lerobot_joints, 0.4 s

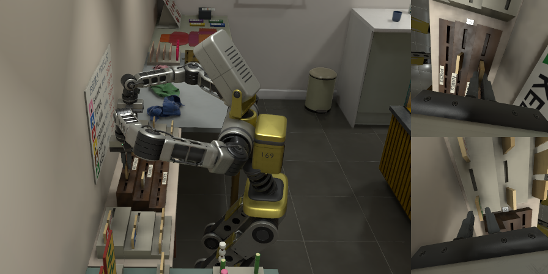R joints 102 33 -103 69 -78 88 -67, 555 -219 120, 0 0 -100, -98 -20 0, 26. L joints 116 32 -112 97 -69 80 -20, 454 133 143, 0 0 -100, 98 20 0, 7. Torso joints 352. Base. Camera -84 1521 1115, 15 -85 -50, -98 -18 3
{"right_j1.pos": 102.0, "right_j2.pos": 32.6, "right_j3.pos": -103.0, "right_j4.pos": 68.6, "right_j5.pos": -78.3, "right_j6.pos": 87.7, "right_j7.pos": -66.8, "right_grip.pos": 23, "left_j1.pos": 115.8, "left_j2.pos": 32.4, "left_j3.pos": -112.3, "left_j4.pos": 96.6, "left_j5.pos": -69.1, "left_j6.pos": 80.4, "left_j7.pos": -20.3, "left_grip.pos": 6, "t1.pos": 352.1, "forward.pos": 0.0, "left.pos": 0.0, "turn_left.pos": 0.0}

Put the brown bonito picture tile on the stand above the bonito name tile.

{"right_j1.pos": 99.5, "right_j2.pos": 32.9, "right_j3.pos": -103.6, "right_j4.pos": 69.3, "right_j5.pos": -79.6, "right_j6.pos": 85.0, "right_j7.pos": -66.4, "right_grip.pos": 23, "left_j1.pos": 113.9, "left_j2.pos": 32.3, "left_j3.pos": -113.1, "left_j4.pos": 97.2, "left_j5.pos": -70.8, "left_j6.pos": 78.4, "left_j7.pos": -19.7, "left_grip.pos": 0, "t1.pos": 352.1, "forward.pos": -0.2, "left.pos": 0.0, "turn_left.pos": 0.0}
